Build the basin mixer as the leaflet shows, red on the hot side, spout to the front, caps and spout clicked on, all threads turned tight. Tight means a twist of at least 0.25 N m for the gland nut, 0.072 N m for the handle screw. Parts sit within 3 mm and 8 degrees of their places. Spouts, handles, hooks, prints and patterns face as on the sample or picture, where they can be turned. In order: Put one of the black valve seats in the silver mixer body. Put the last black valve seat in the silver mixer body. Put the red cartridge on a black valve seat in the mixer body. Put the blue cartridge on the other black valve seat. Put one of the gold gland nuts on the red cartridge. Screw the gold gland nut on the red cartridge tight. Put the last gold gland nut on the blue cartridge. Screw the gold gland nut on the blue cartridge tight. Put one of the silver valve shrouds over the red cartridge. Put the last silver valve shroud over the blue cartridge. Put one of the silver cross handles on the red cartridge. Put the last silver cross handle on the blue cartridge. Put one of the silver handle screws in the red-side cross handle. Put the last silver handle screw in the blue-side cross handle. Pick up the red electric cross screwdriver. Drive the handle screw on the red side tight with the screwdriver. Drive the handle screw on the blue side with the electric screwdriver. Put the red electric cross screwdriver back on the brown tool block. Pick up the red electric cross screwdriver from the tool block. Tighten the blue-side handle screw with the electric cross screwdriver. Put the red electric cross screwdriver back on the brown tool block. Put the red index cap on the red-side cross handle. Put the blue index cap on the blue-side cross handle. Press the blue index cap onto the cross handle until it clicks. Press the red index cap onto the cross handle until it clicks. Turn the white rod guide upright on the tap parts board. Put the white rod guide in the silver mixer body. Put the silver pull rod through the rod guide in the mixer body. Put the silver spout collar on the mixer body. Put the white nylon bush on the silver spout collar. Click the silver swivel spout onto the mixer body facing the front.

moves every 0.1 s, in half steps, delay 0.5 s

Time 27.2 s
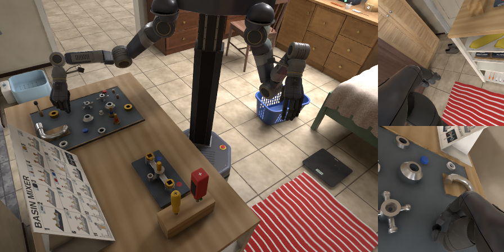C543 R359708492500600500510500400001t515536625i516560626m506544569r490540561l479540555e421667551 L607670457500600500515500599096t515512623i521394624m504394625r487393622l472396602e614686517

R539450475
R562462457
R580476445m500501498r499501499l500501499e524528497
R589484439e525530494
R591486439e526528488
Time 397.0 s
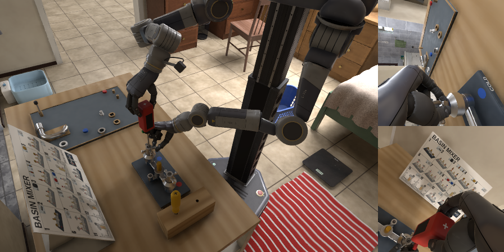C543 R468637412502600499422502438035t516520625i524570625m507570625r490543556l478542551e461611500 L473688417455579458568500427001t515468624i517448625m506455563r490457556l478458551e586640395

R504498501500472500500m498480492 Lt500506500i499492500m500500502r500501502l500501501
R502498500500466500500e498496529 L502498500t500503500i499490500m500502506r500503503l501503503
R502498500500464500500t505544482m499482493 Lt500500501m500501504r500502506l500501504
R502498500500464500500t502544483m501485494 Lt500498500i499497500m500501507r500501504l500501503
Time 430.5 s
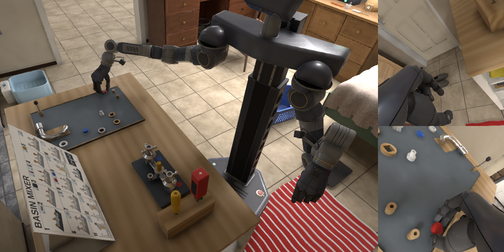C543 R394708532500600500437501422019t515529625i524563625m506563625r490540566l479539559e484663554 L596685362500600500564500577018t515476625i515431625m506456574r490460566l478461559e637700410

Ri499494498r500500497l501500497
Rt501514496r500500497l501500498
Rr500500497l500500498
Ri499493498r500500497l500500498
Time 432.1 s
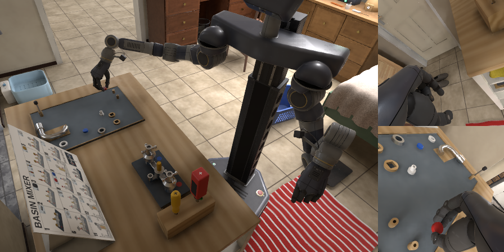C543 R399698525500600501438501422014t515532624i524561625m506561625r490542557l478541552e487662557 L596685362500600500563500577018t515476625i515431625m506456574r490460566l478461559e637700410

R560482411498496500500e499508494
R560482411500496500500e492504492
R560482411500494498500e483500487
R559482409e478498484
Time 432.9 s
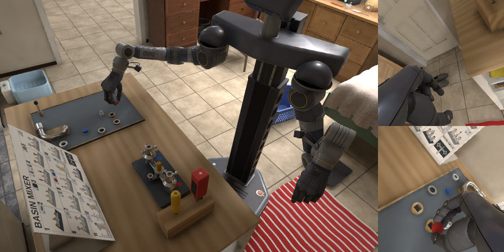C543 R424690485501600501443501418014t515532624i524561625m506561625r490543556l478542551e489666556 L596685362500600500564500577018t515476625i515431625m506456574r490460566l478461559e637700410

R560482411498494500500e453486455
R560484411e449484446
R560484411500496500500e447482436
R560482411500494500500i498492497e446480426
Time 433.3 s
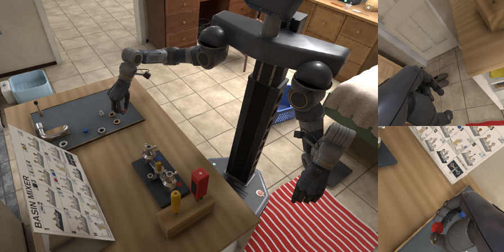C543 R436686465501600501445501416014t515532624i524561625m506561625r490543556l478542551e482664551 L596685362500600500564500577018t515476625i515431625m506456574r490460566l478461559e637700410

R558482411e449474421
R558482411498496500500
R560482411498496500500
R560482411500496500500
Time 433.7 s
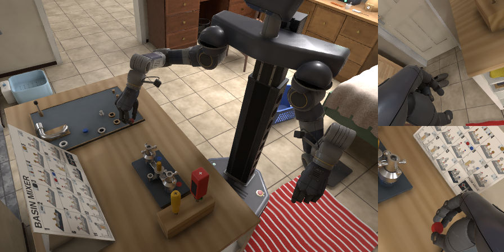C543 R447684448500600501448501415014t515532624i524561625m506561625r490543556l478542551e474662543 L596685362500600500564500577018t515476625i515431625m506456574r490460566l478461559e637700410

R558482411500496498500e475468397
R558482411500496498500
R560482411498496500500
R560484411498496500500
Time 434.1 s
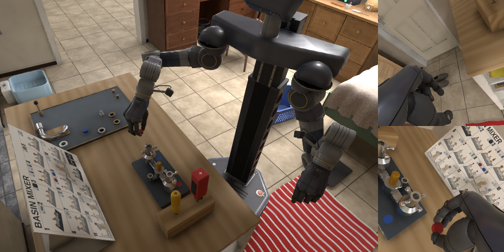C543 R461679425500600500451500413014t515532624i524561625m506561625r490543556l478542551e461656520 L596685362500600500564500577018t515476625i515431625m506456574r490460566l478461559e637700410

R558486413498496500500e513474395
R555490416500496500500e518476406
R549502427e523486419
R540514442498498500500e521498440
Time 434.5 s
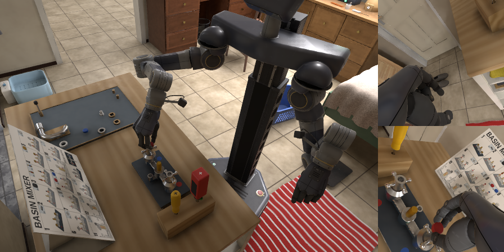C543 R472676408501600501453502412014t515532624i523561625m506561625r490543556l478542551e457651503 L596685362500600500564500577018t515476625i515431625m506456574r490460566l478461559e637700410

R525524466498498500500
R510526488
R502518500
hold
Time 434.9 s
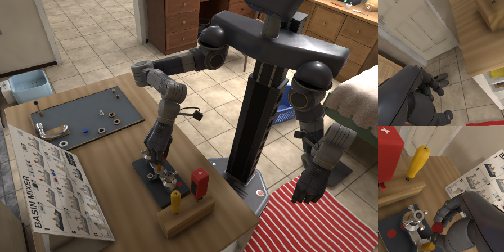C543 R486674387501600501456502410014t515532624i523561625m506561625r490543556l478542551e460645477 L596685362500600500564500577018t515476625i515431625m506456574r490460566l478461559e637700410

hold
hold
hold
hold
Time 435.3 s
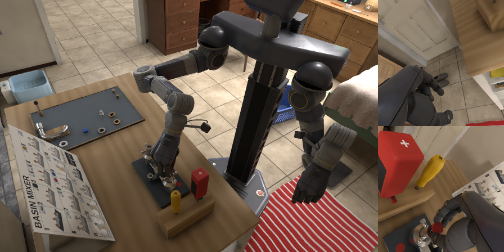C543 R489679381501600501457501410014t515532624i523561625m506561625r490543556l478542551e462647472 L596685362500600500564500577018t515476625i515431625m506456574r490460566l478461559e637700410

R499500504
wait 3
R501504504500500502500
R503508505
R503506505
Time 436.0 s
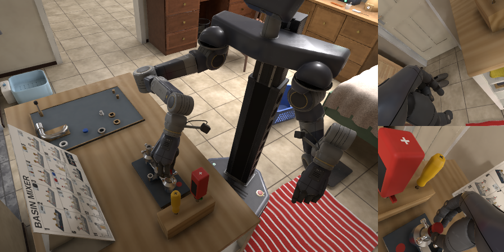C543 R489680382501600501457501410014t515532624i523561625m506561625r490543556l478542551e462647473 L596685362500600500564500577018t515476625i515431625m506456574r490460566l478461559e637700410

R501504504
R500506502
R500508502t501509497i499494498m501495498
Rt500503499i500498499m500498499
Rt500499500i500501500m500501500
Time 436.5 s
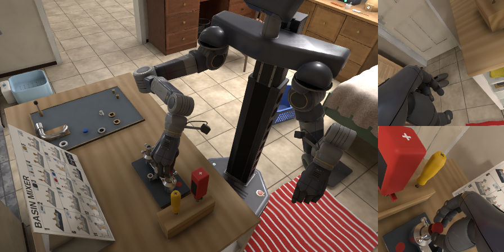C543 R489681382500600501457501410014t515532624i523561625m506561625r490543556l478542551e462648473 L596685362500600500564500577018t515476625i515431625m506456574r490460566l478461559e637700410

Rt500499500i500503500m499503501
Rt500498500i500504500m500505501
Rt500497500i500505500m500506501
Rt500495500i500505501m500508501r500498504l500499504
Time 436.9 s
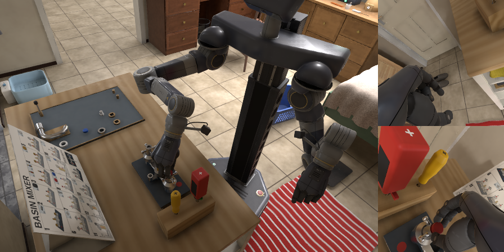C543 R489682382500600501457501410014t515531624i523561625m506561625r490543556l478542551e462649473 L596685362500600500564500577018t515476625i515431625m506456574r490460566l478461559e637700410

Ri500504500m500505500r500499503l500499503
Rt500498500r500498507l501498506
Ri500501500m501500500r500499504l500499503
Rr500500504l500500503
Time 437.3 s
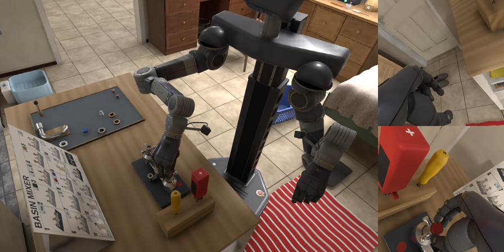C543 R489682382500600501457501410020t515528625i524564625m506564625r490543556l478542551e462649473 L596685362500600500564500577018t515476625i515431625m506456574r490460566l478461559e637700410

Rr500500502l500500502
Rr500500502
Rr500500502
Rr500500502l501500501
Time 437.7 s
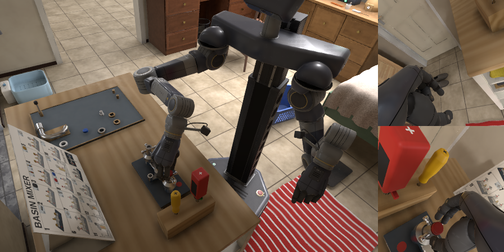C543 R489682382500600501457501410030t515524625i524569625m506570625r490541561l478540556e462649473 L596685362500600500564500577018t515476625i515431625m506456574r490460566l478461559e637700410

R500496502r500499501
R499480504
R494464508
R472462523500502500500e487482523
R450472540t500497500i500503500m500503500e478488550
R429490557500504500500e477506571
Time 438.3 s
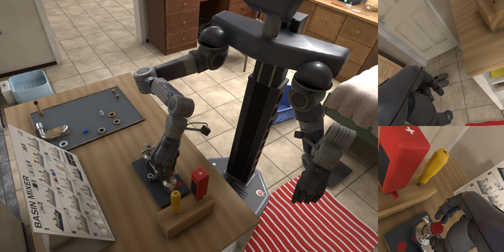C543 R489682382500600501457501410030t515524625i524569625m506569625r490541566l478539559e462649473 L596685362500600500564500577018t515476625i515431625m506456574r490460566l478461559e637700410

R416504566498506500500e480518584
R413512569500506500500e486522585
R413514569500506500500e492520584
R413514567500506500500e498518580
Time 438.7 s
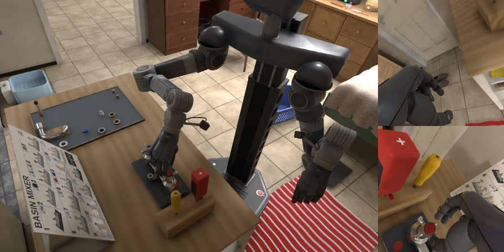C543 R486677384500600501456501410030t515524625i524569625m507569625r490540566l479540559e461646475 L596685362500600500564500577018t515476625i515431625m506456574r490460566l478461559e637700410

R413514567500506500500e503518577
R413514567500506500500e508516570
R413514567500506500500e511516565
R413514567500506500500e512512561
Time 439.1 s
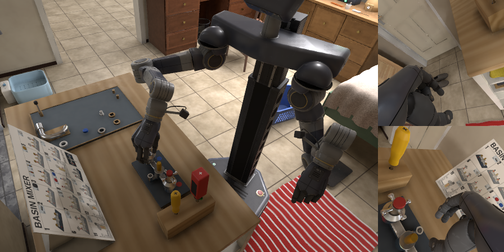C543 R467677399500600500453500412036t514521625i524572625m507572625r490540566l479540559e457650496 L596685362500600500564500577018t515476625i515431625m506456574r490460566l478461559e637700410

R413514569500506502500
R413514569500506502500
R413512567500506500500
R413512567500506500500e511504530
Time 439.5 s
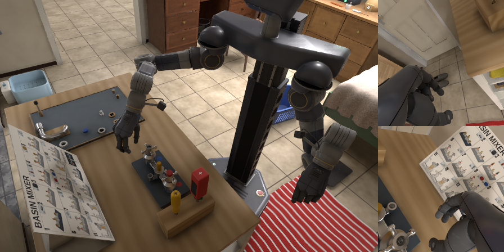C543 R450680411500600500449500414036t514521625i524572625m507572625r490540566l479540559e458653509 L596685362500600500564500577018t515476625i515431625m506456574r490460566l478461559e637700410

R414514566500506500500e508498527
R414514566500506500500e506500519
R414514566500506502500e505502511
R414514566500506502500e501498506
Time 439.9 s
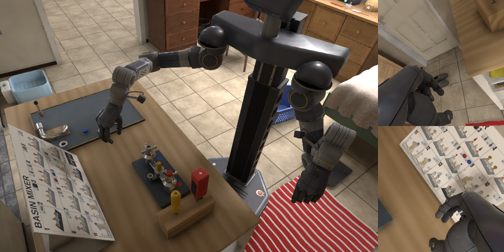C543 R428683428500600500445500417036t514521625i524572625m507572625r490540566l479540559e462656523 L596685362500600500564500577018t515476625i515431625m506456574r490460566l478461559e637700410

R416518566500506500500e498494500
R423522558500506500500
R435528549
R458536534500502502500
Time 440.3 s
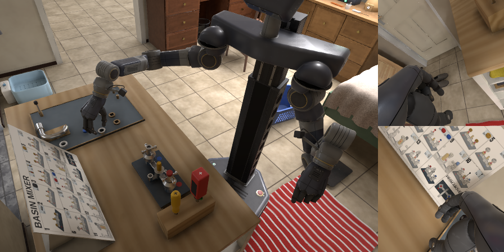C543 R409687443501600500441500419036t514521625i524572625m507572625r490540566l479540559e463657528 L596685362500600500564500577018t515476625i515431625m506456574r490460566l478461559e637700410

R478538519
R494524508
R500506502
hold
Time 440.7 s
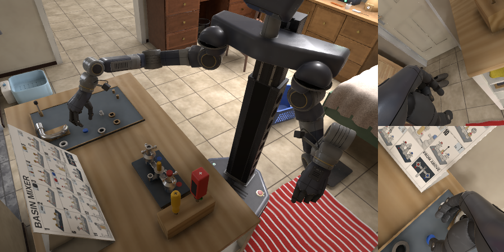C543 R393691455501600500438501421036t514521625i524572625m507572625r490540566l479540559e463656527 L596685362500600500564500577018t515476625i515431625m506456574r490460566l478461559e637700410

hold
hold
hold
R504496499
